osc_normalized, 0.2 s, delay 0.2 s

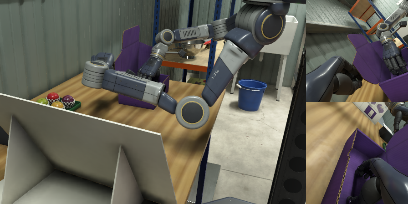R 488 -56 798, 5 0 -100, 13 99 1, 60, tips 14 9 125, 21 83 126, 4 84 125, -13 85 122, -28 87 110. L 568 151 917, 25 -66 -71, -26 66 -70, 0, tips 15 -44 124, 21 -54 125, 4 -50 125, -13 -51 122, -27 -53 109. Base. Camera 30 1141 1280, 32 -87 -38, -93 -37 6

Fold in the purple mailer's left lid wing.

[0.002, 0.001, -0.001, 0.000, 0.000, 0.000, -0.29, 0.000, 0.000, 0.000, 0.001, 0.013, -0.004, 0.000, 0.000, 0.000, 0.000, 0.000, 0.000, 0.000, 0.000, 0.000, -0.079, -0.016, -0.008, -0.001, 0.001, 0.014, 1.00, 0.000, 0.000, 0.000, 0.000, 0.000, 0.000, 0.000, 0.000, 0.000, 0.000, 0.000, 0.000, 0.000, 0.000, 0.000, 0.000, 0.000, 0.000]
